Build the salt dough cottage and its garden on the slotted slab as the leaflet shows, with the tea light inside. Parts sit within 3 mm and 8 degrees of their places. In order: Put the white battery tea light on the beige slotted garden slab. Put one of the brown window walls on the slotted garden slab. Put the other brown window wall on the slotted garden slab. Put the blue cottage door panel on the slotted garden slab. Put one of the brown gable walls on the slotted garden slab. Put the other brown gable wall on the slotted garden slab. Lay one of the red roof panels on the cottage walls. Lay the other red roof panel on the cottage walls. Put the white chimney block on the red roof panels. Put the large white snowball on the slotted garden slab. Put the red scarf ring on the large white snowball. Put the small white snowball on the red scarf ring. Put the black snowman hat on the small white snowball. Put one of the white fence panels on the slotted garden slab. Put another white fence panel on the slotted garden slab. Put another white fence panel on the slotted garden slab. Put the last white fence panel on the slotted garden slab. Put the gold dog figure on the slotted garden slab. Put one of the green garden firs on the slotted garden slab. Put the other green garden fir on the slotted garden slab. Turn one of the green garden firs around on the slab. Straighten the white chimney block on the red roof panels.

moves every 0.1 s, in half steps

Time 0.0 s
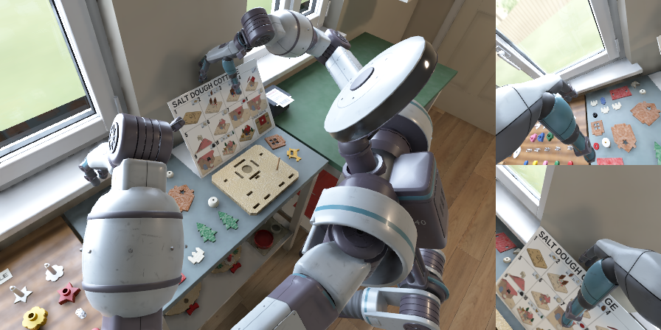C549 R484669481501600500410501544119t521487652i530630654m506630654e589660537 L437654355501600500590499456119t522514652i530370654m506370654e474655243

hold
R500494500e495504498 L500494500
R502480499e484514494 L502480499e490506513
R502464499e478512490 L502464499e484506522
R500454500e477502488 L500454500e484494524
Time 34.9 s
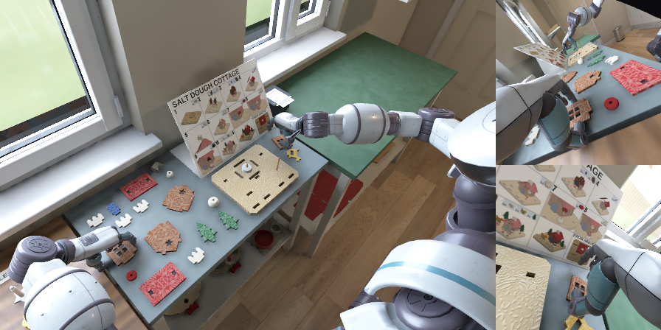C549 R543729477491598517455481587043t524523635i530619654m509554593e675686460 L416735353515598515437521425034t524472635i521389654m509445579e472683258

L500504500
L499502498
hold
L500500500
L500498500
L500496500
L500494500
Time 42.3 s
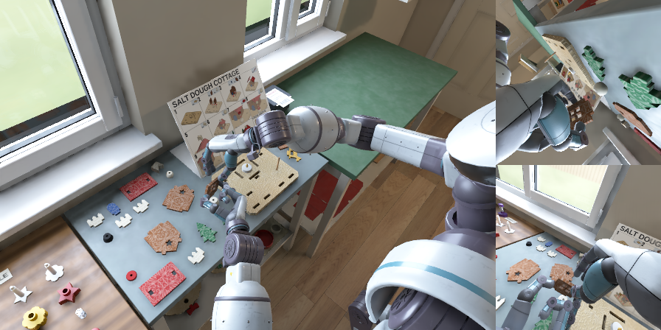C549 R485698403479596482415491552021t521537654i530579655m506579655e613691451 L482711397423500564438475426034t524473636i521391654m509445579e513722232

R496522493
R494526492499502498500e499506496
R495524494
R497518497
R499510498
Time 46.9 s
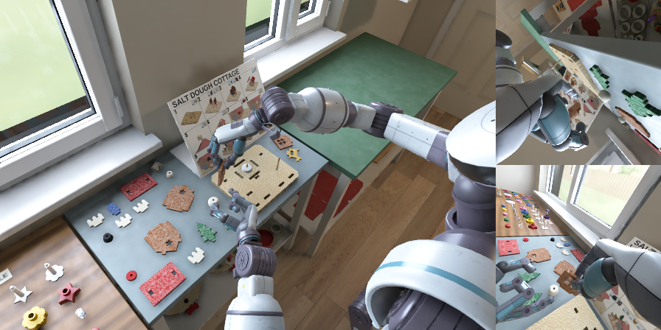C549 R491697412485597480401486507001t524550652i528573654m505570652e628683460 L490712389423499564438474426041t525473636i530378655m509445579e519722224

R517478533503464503500
R517480533504462505500
R517482533504462505500
R517486533503464503500
R516488531503464503500
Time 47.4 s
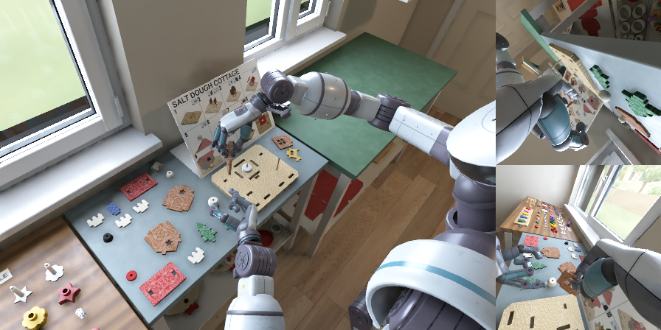C549 R495693421488597479405483474001t524550652i528573654m505570652e632678463 L490711389423499564438474426041t525473636i530378655m509445579e519722224

R516490531503462503500
R517494530504462505500
R517502530505462503500
R517514530504462502500
R516526531504464502500
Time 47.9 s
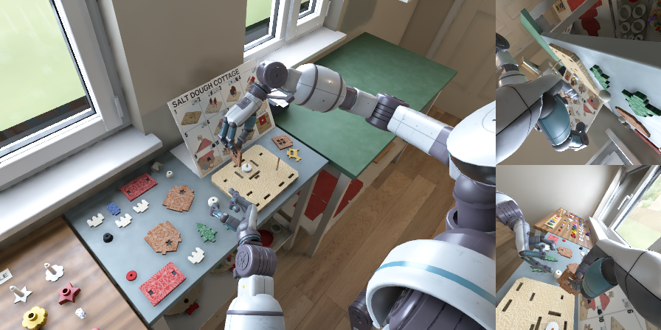C549 R501693429492597479422481441001t524550652i528573654m505570652e630677463 L490711389423499564438474426041t525473636i530378655m509445579e519722224

R516550531504464502500e490510495
R515566527504468502500e491516492
R511574519504476502500e494522490
R505568509503484500500m501489494e495522488
R504552502
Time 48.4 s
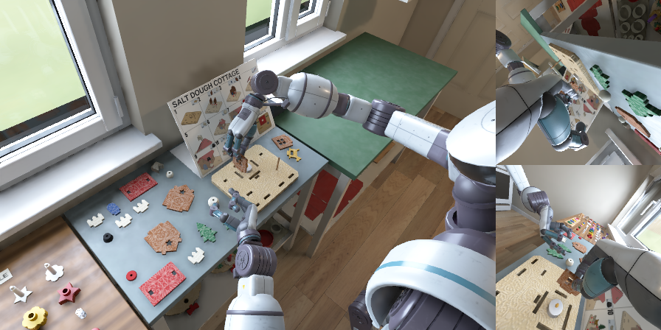C549 R503709434495598480437481424001t524550652i528573654m505570652e629682461 L490711389423499564438474426041t525473636i530378655m509445579e519722224

R502534499t503529487
R500516500501500502500
hold
hold
hold
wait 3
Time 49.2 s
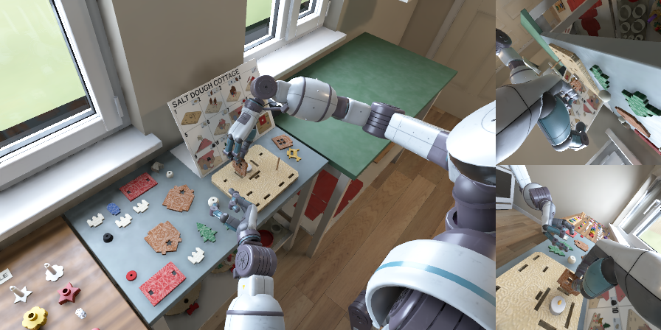C549 R503713434494598480438481424001t524550652i528572654m505569652e629684460 L490711389423499564438474426041t525473636i530378655m509445579e519722224

R501504502496494501500
R503508503491488502500
R501514504487486503500
R501516504490486503500
R501514502494492502500
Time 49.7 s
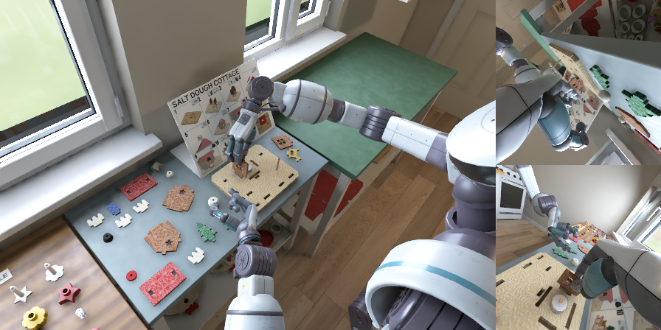C549 R504715435494596472446474420001t524550652i528572654m505569652e627686458 L490712389423500564438474426041t525473636i530378655m509445579e519722224

R500508500
R500504500
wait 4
R500500500
R500498500
R501498502
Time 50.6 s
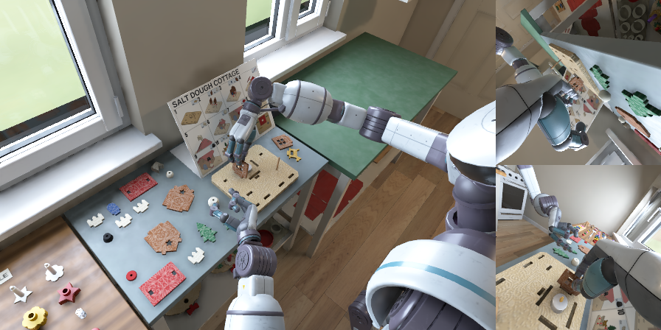C549 R504716435494596472446473420001t524549652i528572654m505569652e626687458 L490711389423499564438474426041t525473636i530378655m509445579e519722224

R503500503
R503500503
R504500505
R504500505
R502502506
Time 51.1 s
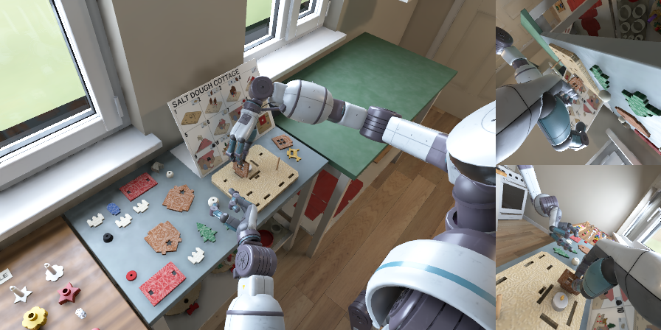C549 R505716435494596472446473420001t524549652i528572654m505569652e627687458 L490711389423499564438474426041t525473636i530378655m509445579e519722224

R500502506
R498502504
R496502501500500497500
R493504498506500495500
R492504491514500491500
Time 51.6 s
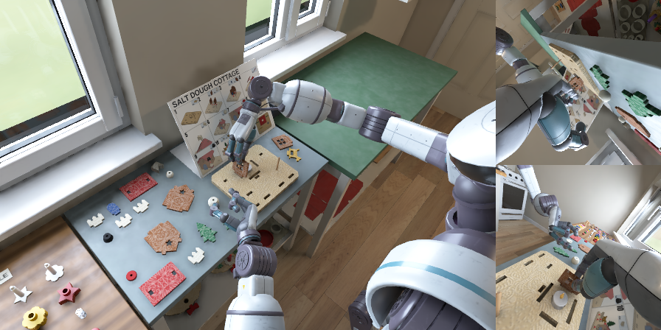C549 R504717436496596473446475420001t524549652i528572654m505569652e626686458 L490711389423499564438474426041t525473636i530378655m509445579e519722224

R491504484519500489500
R493504477523500493500
R495506475524500498500e498480510
R500504484517502499500
R500502494
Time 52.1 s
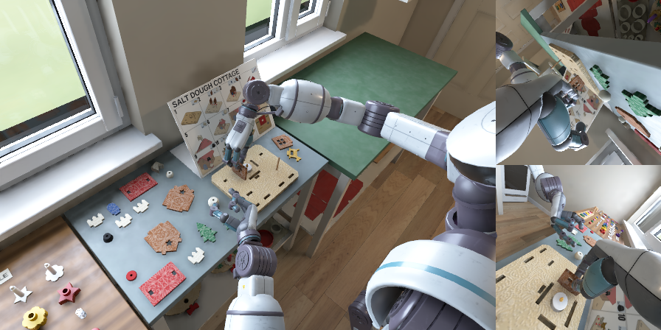C549 R503718432501600491444493417001t524549652i528572654m505569652e624682460 L490711389423499564438474426041t525473636i530378655m509445579e519722224

R500502500500500500500
hold
Rt501522491i501483493m501493496
R500500500t500508498i501494498m500498499
Rt500499500i500501500m500501500
